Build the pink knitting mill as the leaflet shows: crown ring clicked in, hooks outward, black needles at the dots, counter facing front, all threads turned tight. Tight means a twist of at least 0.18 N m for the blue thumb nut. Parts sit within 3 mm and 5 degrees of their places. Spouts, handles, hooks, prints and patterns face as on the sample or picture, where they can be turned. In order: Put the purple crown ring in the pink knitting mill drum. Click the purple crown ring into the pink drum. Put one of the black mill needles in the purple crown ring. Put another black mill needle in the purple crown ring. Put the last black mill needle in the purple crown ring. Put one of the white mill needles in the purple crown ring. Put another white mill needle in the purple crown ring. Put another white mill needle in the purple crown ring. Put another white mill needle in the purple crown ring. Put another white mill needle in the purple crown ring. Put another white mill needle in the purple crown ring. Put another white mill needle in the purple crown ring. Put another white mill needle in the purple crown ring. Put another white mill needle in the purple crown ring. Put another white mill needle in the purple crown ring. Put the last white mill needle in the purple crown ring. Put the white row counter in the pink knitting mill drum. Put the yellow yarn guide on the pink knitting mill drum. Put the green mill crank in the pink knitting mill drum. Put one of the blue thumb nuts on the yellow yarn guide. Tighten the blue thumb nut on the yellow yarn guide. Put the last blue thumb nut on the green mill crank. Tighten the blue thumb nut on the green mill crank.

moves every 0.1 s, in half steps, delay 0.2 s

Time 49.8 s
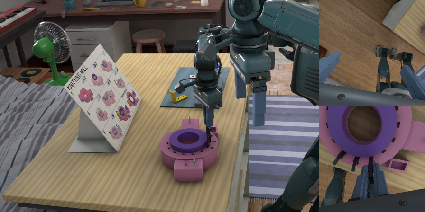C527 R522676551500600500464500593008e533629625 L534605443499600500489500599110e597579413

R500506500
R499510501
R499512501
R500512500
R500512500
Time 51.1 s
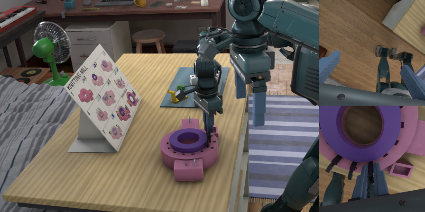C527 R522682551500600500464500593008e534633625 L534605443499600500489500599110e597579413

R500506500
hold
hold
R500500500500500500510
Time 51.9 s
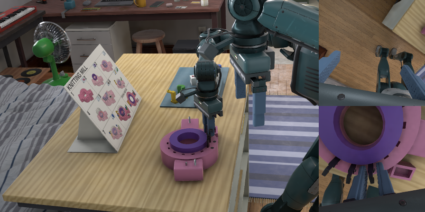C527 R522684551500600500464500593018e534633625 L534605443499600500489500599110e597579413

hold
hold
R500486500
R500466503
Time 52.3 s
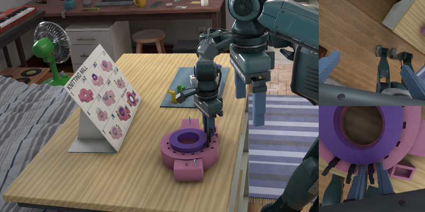C527 R522684551500600500464500593018e534633625 L534605443499600500489500599110e597579413

R502438507500502500500
R502424518500506500500
R501438550501512501500
R502464582501518501500
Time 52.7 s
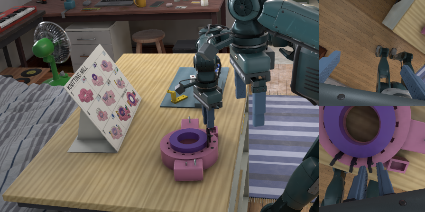C527 R522674552500600500465500594018e534630626 L534605443499600500489500599110e597579413

R501486600500522500500
R501498603500522500500
R500506605500522500500
R500508602500522500500
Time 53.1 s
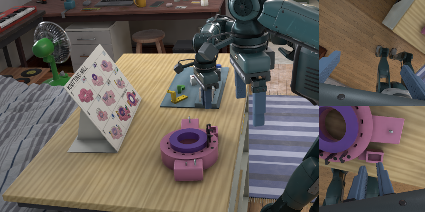C527 R522668573499600500481499598018e545625643 L534605443499600500489500599110e597579413

R500508605501522501500
R500506605501522501500
R500506605501522501500
R500506602499522501500
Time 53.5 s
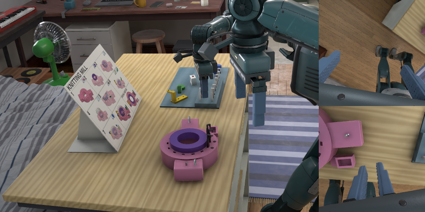C527 R522669596498600501497499600018e563624658 L534605443499600500489500599110e597579413

R498508603499522501500
R500512602501522501500
R499530594501522501500
R499550579501520501500
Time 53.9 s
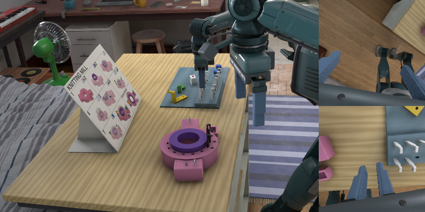C527 R522671615497600500512500599018e577622664 L534605443499600500489500599110e597579413

R498562547500512500500
R499564516
R499554501
R499538499
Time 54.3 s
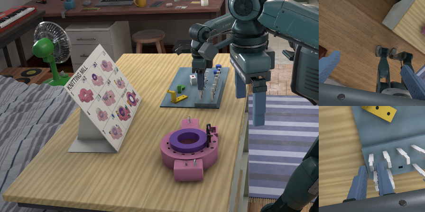C527 R522683629497600501523500597018e587620667 L534605443499600500489500599110e597579413

R499520499
hold
hold
hold
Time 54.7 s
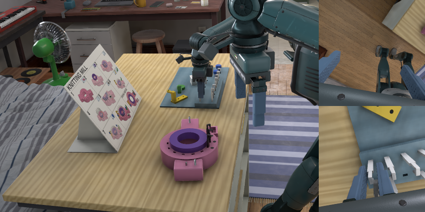C527 R521689629497600501523500597018e586621667 L534605443499600500489500599110e597579413

hold
R500500500500500500489
hold
hold
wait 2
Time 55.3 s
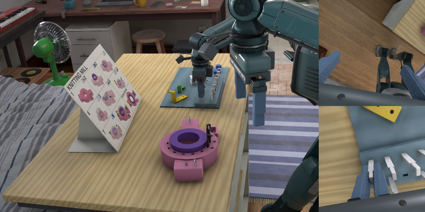C527 R521689629497600501523500597008e586621667 L534605443499600500489500599110e597579413

R500500500500500500497
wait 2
R500486500
R501474499
R503464500
R501460496500498500500
R499450477500488500500
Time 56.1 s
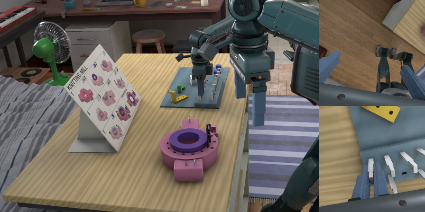C527 R522685629497600501523500597008e587620667 L534605443499600500489500599110e597579413

R498446455501476499500
R496456432501468499500
R496472418501464499500e440508483
R494482411501462499500e429504477
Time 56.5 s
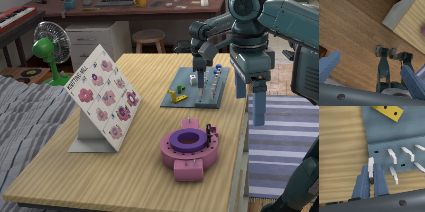C527 R521675624497600501514500599008e585621667 L534605443499600500489500599110e597579413

R494486408501462499500e426506471
R495488407500464497500e421512462
R494488408500464497500
R494490408499464499500
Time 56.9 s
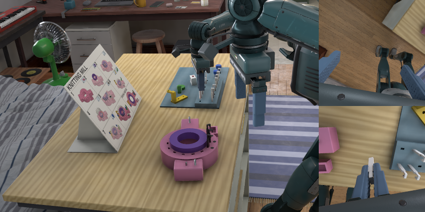C527 R520670605498600501486498599008e570622662 L534605443499600500489500599110e597579413

R494490408499464499500
R494488408500462500500
R494488408500462500500
R492494410500464497500
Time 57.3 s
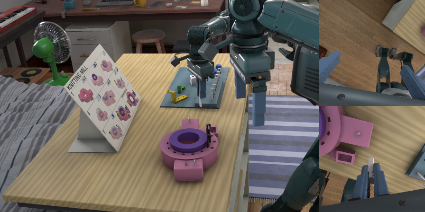C527 R519668585499600501460499592008e553625651 L534605443499600500489500599110e597579413

R492504413500464497500
R493526427500468500500
R494544446499476501500
R497544473499486499500
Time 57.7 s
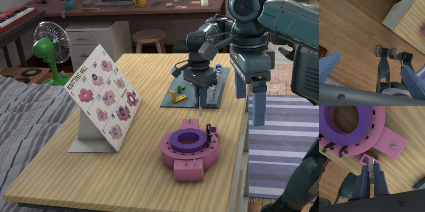C527 R517667563500600501433499575008e537627632 L534605443499600500489500599110e597579413

R498530493e500506500
R500516500
R500504500
hold
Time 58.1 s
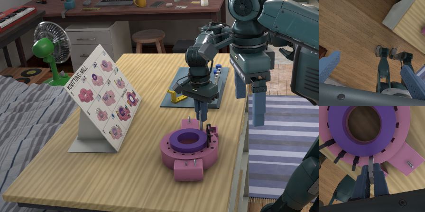C527 R517675558501600501427500568008e536629630 L534605443499600500489500599110e597579413

hold
R500502500
R500504500
R501508499
R501510499
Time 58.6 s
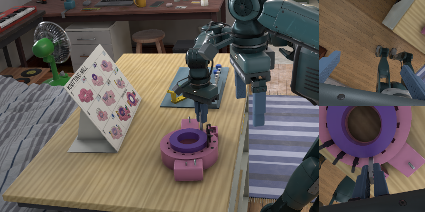C527 R517676558500600501427500569008e536629630 L534605443499600500489500599110e597579413

R500512500
R500512500
R500512500
R499510499
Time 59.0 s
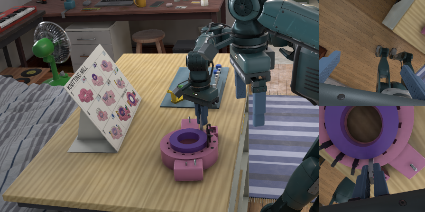C527 R517678558500600501427500568008e536630630 L534605443499600500489500599110e597579413

R499510499
R500512500
R500512500
R500512500
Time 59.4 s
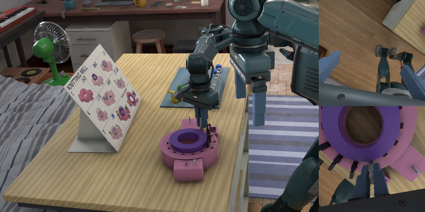C527 R517681557500600501427500569008e536631630 L534605443499600500489500599110e597579413

R500512500
R500512500
R500508500
R500504500
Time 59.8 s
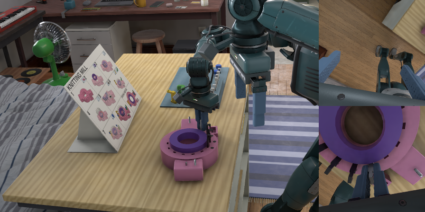C527 R517683557500600501427500569008e536632630 L534605443499600500489500599110e597579413

hold
hold
R500500500500500500510
hold
hold
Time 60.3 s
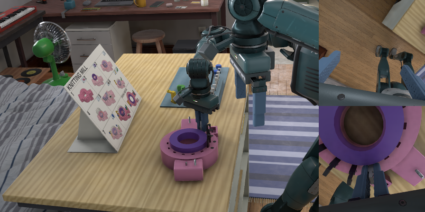C527 R517684557500600501427500569009e537633630 L534605443499600500489500599110e597579413

hold
hold
hold
R500484500
R501464501
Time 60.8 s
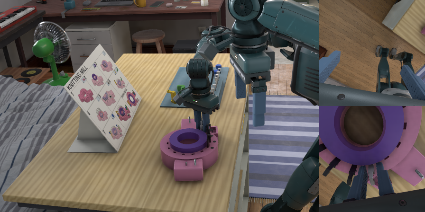C527 R517684557500600501427500568018e537633630 L534605443499600500489500599110e597579413

R503438508499506501500
R507424519500512500500
R512438546501522501500
R518466573501532501500
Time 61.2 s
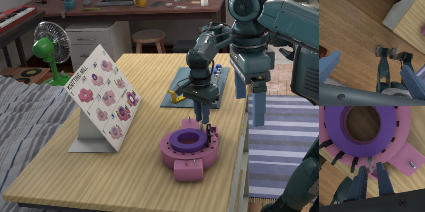C527 R518672559500600500430500572018e537628631 L534605443499600500489500599110e597579413

R522488587500538500500
R522500589500538500500
R522506589499538501500
R522508589500538500500
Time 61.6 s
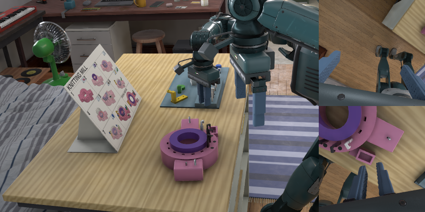C527 R521667574499600501448499586018e544625642 L534605443499600500489500599110e597579413

R522506589501536501500
R522506589501536501500
R520506588500538500500
R520506588500538500500
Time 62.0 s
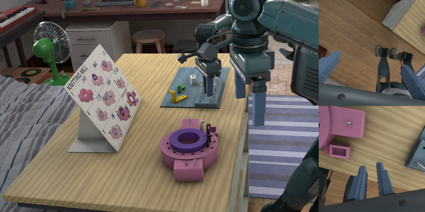C527 R527669596498600501478499597018e567624660 L534605443499600500489500599110e597579413

R522508589499538501500
R520514588500536503500
R519528581501536501500
R515544570500534500500
